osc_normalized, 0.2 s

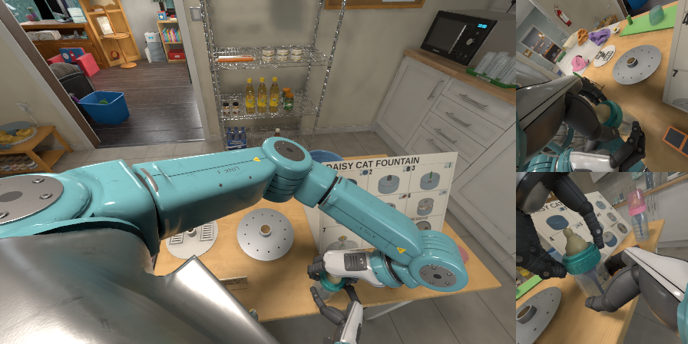R 348 17 55, 41 80 -44, 89 -45 0, 50, tips 16 12 124, 21 77 125, 5 78 125. L 346 21 130, -1 0 -100, 48 -88 -1, 56, tips 14 -8 124, 24 -79 126, 6 -80 125. Base. Head 40 45. Camera 111 52 643, 54 45 -71, 64 -76 0

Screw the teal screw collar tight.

[0.000, 0.000, 0.000, 0.000, 0.000, 0.000, 0.27, 0.000, 0.000, 0.000, 0.000, 0.000, 0.000, 0.000, 0.000, 0.000, 0.000, 0.000, 0.002, 0.002, -0.001, 0.493, -0.39, 0.000, 0.012, 0.000, 0.000, -0.040, 0.000, 0.000, -0.033, 0.000, 0.000, 0.000, 0.000, 0.000, 0.000]
